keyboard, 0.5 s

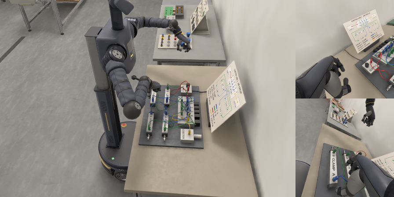R -11 1128 1335, 0 100 7, 57 -6 82, 47, tips 16 5 124, 15 89 124, 6 44 75, -10 40 66, -22 39 60. L 227 1007 1665, -12 94 -32, -94 0 34, 11, tips 18 -28 106, 18 -66 108, 7 -43 74, -10 -40 66, -22 -39 59. Base. Camera 1250, -3 66 75, 100 4 0

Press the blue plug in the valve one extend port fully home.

R> d15 r15 s2 e1
